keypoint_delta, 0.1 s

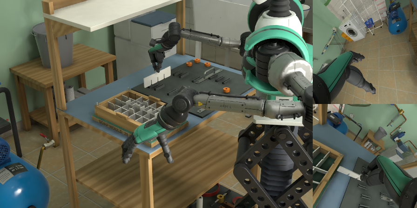R -25 871 1984, 0 100 1, -64 -1 77, 0, tips 15 37 125, 17 51 125, 7 44 65, -10 43 57, -21 41 52. L -43 764 1135, 0 100 0, 98 0 -22, 96, tips 15 12 123, 21 -106 124, 4 -106 125, -13 -107 122, -28 -104 102. Base. Camera 1833, -1 47 88, 100 3 0

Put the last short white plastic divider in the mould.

R457499464497501500497501501t502510497i500498499m500500500r500500500l501500500 L500500500500500500500500500 B500500500
